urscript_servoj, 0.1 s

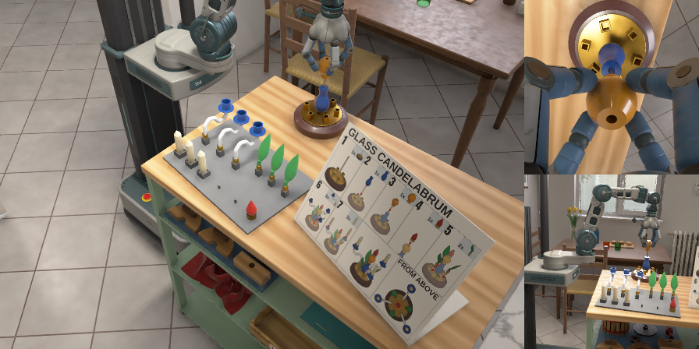R joints -10 -6 9 90 0 80 -38, 577 132 216, 0 0 -100, 58 81 0, 43, tips 0 -32 156, 31 0 157, 0 31 157, -31 0 157. Torso joints 587. Base. Camera 1267 -898 1042, -47 51 -72, 74 67 0
servoj([-0.1746, -0.1090, 0.1651, 1.5795, 0.0015, 1.3934, -0.6684])
rq_move(186)
set_thumb([0.000, -0.032, 0.156])
set_index([0.031, 0.000, 0.157])
set_middle([0.000, 0.031, 0.157])
set_ring([-0.031, 0.000, 0.157])
set_torso([0.587])
set_base([0.000, 0.000, 0.0000])

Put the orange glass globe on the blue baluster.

servoj([-0.1713, -0.1137, 0.1730, 1.6567, 0.0007, 1.3073, -0.6658])
rq_move(209)
set_thumb([0.000, -0.021, 0.152])
set_index([0.010, 0.000, 0.148])
set_middle([0.000, 0.011, 0.149])
set_ring([-0.011, 0.000, 0.148])
set_base([0.000, 0.000, -0.0003])
